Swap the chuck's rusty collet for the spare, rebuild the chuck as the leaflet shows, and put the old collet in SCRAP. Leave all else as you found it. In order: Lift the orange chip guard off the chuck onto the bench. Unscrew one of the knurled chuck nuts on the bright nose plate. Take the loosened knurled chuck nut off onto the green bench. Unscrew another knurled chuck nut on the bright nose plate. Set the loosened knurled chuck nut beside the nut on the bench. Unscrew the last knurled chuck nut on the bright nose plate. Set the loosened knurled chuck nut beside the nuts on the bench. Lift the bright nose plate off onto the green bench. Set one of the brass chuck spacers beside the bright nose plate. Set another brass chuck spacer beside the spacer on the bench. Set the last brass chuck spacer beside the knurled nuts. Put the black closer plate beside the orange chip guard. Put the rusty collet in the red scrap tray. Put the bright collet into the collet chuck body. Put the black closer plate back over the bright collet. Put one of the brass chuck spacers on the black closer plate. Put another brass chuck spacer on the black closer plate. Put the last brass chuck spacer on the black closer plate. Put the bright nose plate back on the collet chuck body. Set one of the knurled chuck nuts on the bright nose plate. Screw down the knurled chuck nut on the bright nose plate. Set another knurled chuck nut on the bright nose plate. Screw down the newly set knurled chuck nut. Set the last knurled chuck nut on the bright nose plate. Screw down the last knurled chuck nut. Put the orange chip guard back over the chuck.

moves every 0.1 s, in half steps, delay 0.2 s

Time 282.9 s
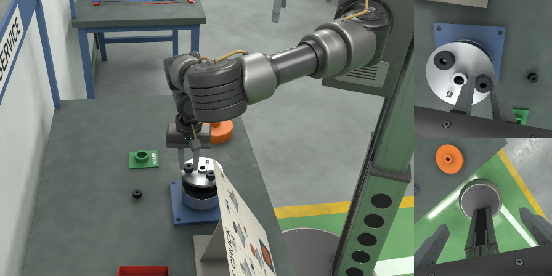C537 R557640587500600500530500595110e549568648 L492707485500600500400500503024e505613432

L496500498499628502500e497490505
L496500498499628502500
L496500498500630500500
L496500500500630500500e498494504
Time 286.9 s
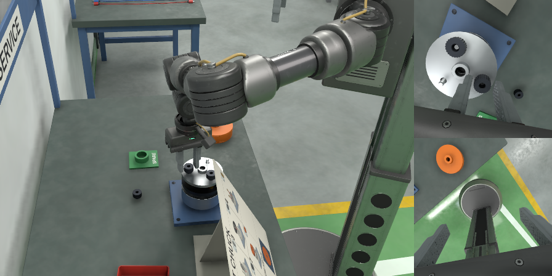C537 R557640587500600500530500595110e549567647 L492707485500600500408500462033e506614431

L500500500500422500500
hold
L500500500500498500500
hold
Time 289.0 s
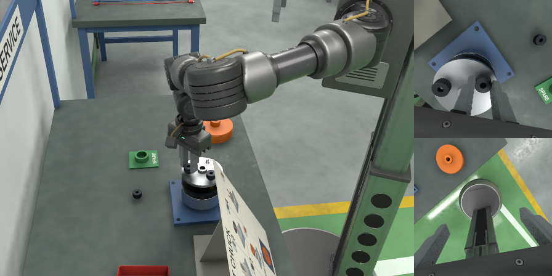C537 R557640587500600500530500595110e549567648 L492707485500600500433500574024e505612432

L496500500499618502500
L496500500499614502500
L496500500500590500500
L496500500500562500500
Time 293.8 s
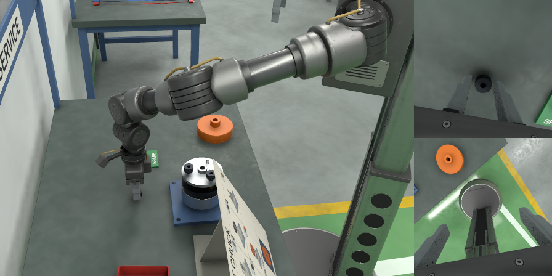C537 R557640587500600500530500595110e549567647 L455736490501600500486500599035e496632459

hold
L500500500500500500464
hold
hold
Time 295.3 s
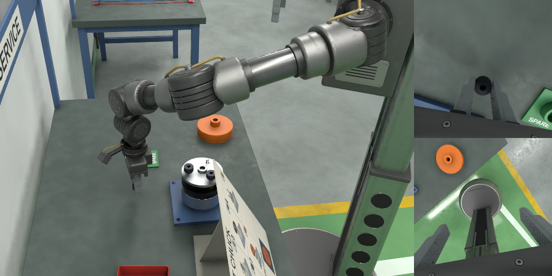C537 R557640587500600500530500595110e549567647 L456728490500600500463500593025e496628455

L557426506498406499500e511452459
L568434507499408497500e507442468
L579446507501408498500e509440469
L585456508501406498500e510452471
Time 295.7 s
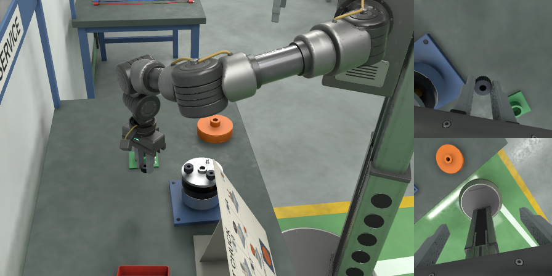C537 R557640587500600500530500595110e549567647 L464712491500600500415500553025e498620446

Re502498501 L590466508501406498500e511458478
Re502498501 L591472509501408498500e509468482
L593472510501408498500e508470488
L593474510501406498500e504470497
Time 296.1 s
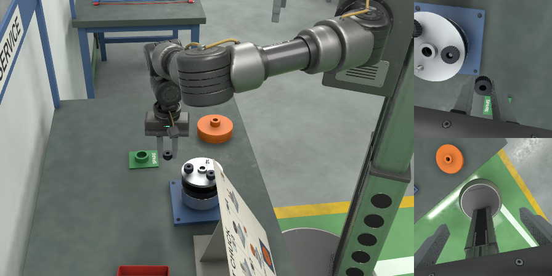C537 R557640587500600500530500595110e549567647 L480702492499600500400499491025e500610440

L590484508500408496500e501484498
L581500508502412496500e498500508
L554526504501438498500
L521540502500466500500
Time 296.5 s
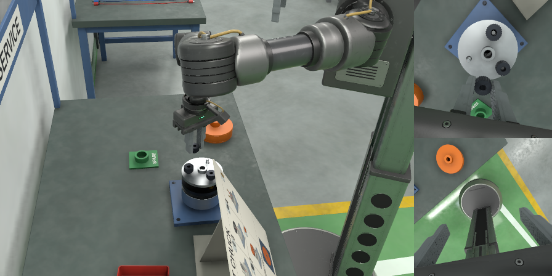C537 R557640587500600500530500595110e549567647 L498697494499600500426500433025e501604438

L504534500
hold
L502502501500500500500
hold
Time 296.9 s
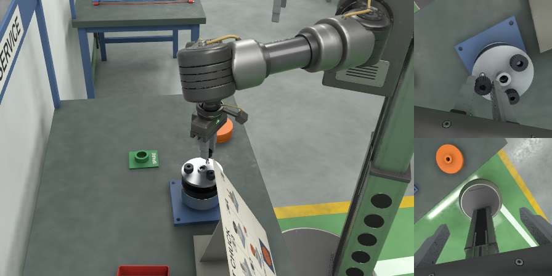C537 R557640587500600500530500595110e549567647 L505703494500600500449500414025e500608440

hold
hold
L498506499
L498514499501498498500
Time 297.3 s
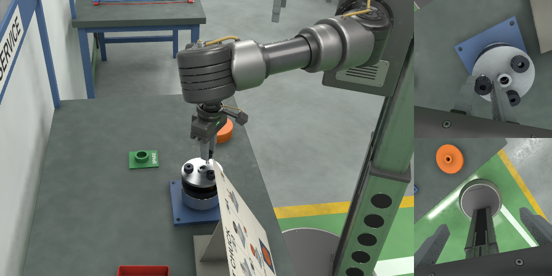C537 R557640587500600500530500595110e549567647 L505703494500600500449500414025e500609440

L500518500
L500518500500498500500
hold
L498504499
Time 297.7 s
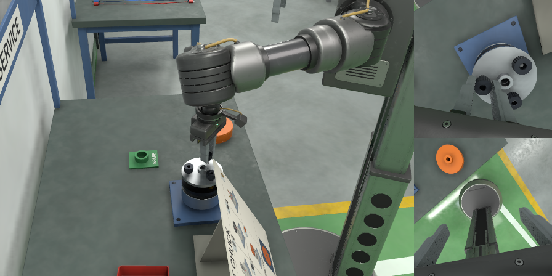C537 R557640587500600500530500595110e549567647 L505706495501600501449501414025e500610440

hold
hold
L497502501500518500500
L497502501500540500500
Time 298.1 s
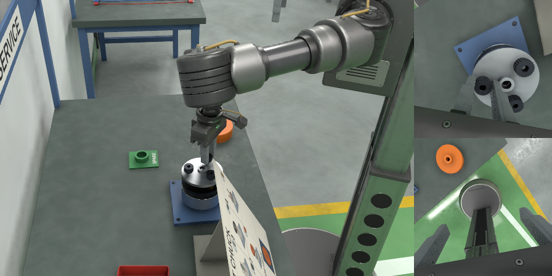C537 R557640587500600500530500595110e549567647 L505707495500600501450501414024e500611440

L497502501500576500500
L497502501500604500500e498496504
L497502501500622500500
L497502501500628500500
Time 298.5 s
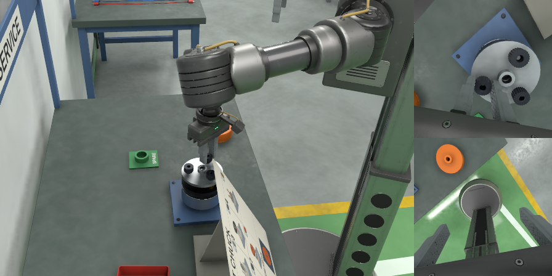C537 R557640587500600500530500595110e549567647 L505707495501600500429501430024e500611440

L497502501500628500500e496494503
L497502501500626500500
L497502501500628500500
L497502501500626500500e496496503
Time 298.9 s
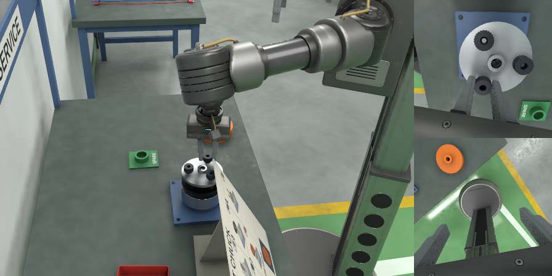C537 R557640587500600500530500595110e549567647 L505707495501600500400501507024e500610441

L499502502500626500500
L500502500500628500500
Re499500502 L500502500500628500500e499496502
L500502500500626500500
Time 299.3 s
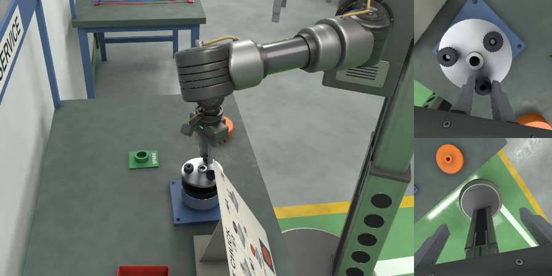C537 R557640587500600500530500595110e549567647 L505707495500600499450501587024e499610442

L500502500500626500500
L500502500500626500500e499496502
L498502499500628500500
L498502499500628500500
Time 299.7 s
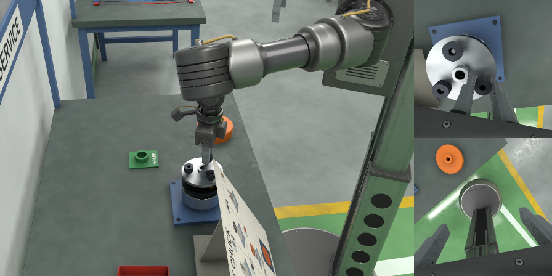C537 R557640587500600500530500595110e549567648 L505707495500600500534501594024e499609442

L498502499500626500500e499496502
L498502499500624500500
L498502499500626500500
L498502499500626500500e498496504
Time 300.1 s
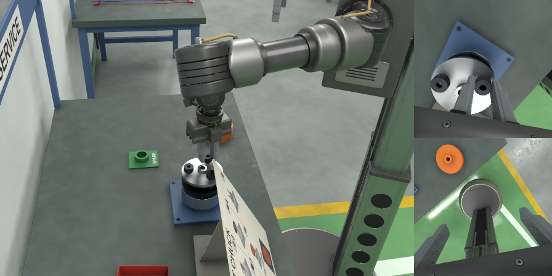C537 R557640587500600500530500595110e549567648 L505707495500600500594500534024e499608442

L498502499500626500500
L496502498500628500500
L496502498500628500500
L496504498500618500515e499498502
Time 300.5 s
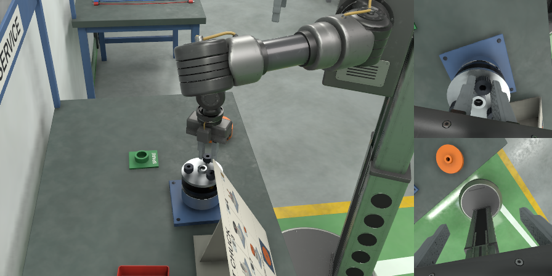C537 R557640587500600500530500595110e549567647 L505707495500600500587500451024e499607442

L496504498500574500508
L496504498500520500500
L498502499500454500500
L500498500500404500500e498500504
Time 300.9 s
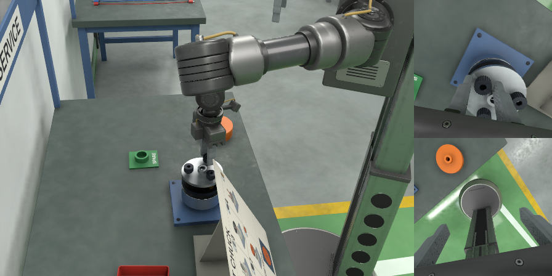C537 R557640587500600500530500595110e549567647 L505707495500600501540501408033e499607442

L502498501500376500500
L502498501500372500500
L500500500500370500500e499504502
L500500500500370500500
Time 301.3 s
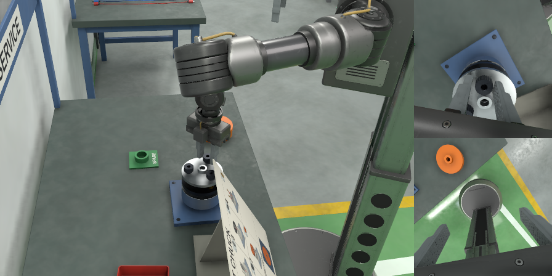C537 R557640587500600500530500595110e549567647 L504707495500600501580500440032e499607442

L500500500500372500500
L500498500500372500500
Re500500500 L500498500498372499500e498500504
L502498501500370500500
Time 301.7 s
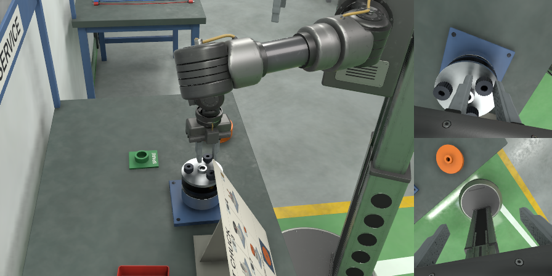C537 R557640587500600500530500595110e549567647 L504707495500600500597500526032e499608442

L502500501500370500500
L500500500500372500500e500502500
L500500500500372500500
L500498500500370500500
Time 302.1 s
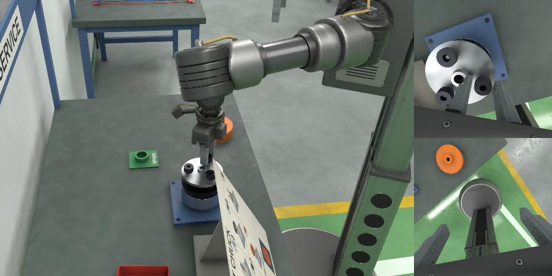C537 R557640587500600500530500595110e549567647 L505707495500600500530500595032e500609442

L500500500500368500500e500502500
L500500500498370499500
L500500500498370499500
L500498500500370500500
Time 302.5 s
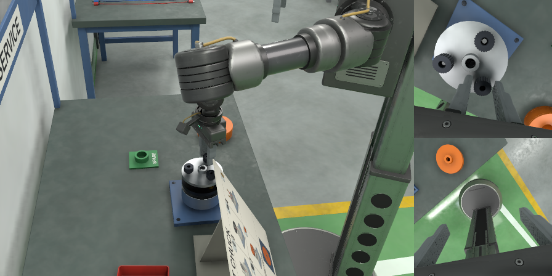C537 R557640587500600500530500595110e549567647 L504707495500600500445500583032e500610441

L500498500500370500500e501500498
L503500499500370500500
L502500501500372500500
L502500501500370500500e501504498
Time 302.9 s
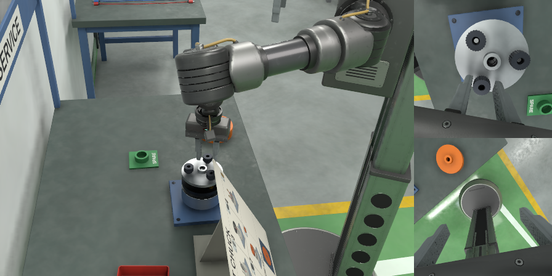C537 R557640587500600500530500595110e549567648 L504707495500600500402500520032e500610441

L500500500500370500500
L500498500500378500484
L500500500500424500500
L500500500500480500500
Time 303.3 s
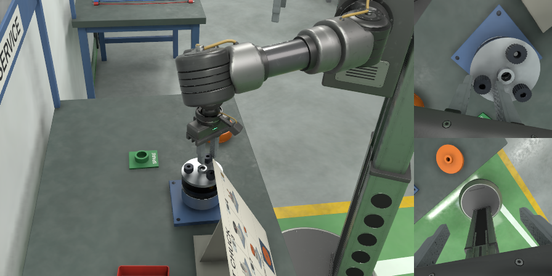C537 R557640587500600500530500595110e549567648 L505707495500600500431500428032e500611441

L500500500500546500500e499494502
L498500499500596500500
L498500499500624500500
L498500499500630500500e496492503
